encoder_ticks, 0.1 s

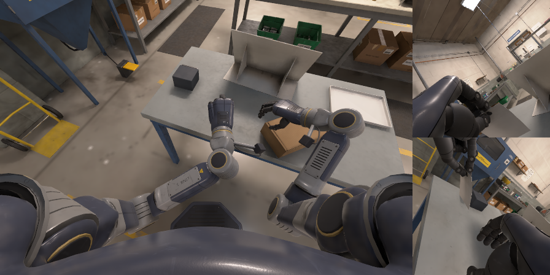R joints 36 15 -4 110 55 -97 -52, 449 -236 968, 25 23 -94, 70 63 34, 45, tips 15 17 124, 21 76 125, 4 77 125, -12 77 122, -27 79 109. L joints -25 12 -38 105 -70 -69 64, 466 -63 1037, 79 -1 -61, -61 1 -79, 0, tips 16 -40 123, 26 -50 125, 5 -51 125, -10 -43 56, -22 -42 51. Torso joints 610. Base. Head 0 60. Camera 98 -1 1454, 49 0 -87, 0 -100 0
2457,2216,2000,3304,2675,950,1459,45,15,17,124,21,76,125,4,77,125,-12,77,122,-27,79,109,1758,2189,1612,3240,1247,1268,2771,0,16,-40,123,26,-50,125,5,-51,125,-10,-43,56,-22,-42,51,610,0,0,2048,2049,2734

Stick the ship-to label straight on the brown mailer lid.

2457,2217,1999,3304,2675,950,1458,45,15,17,124,21,76,125,4,77,125,-12,77,122,-28,79,110,1758,2189,1613,3239,1248,1269,2771,0,19,-57,117,21,-41,122,5,-43,120,-10,-43,56,-21,-41,52,610,-15,-61,2073,2048,2734
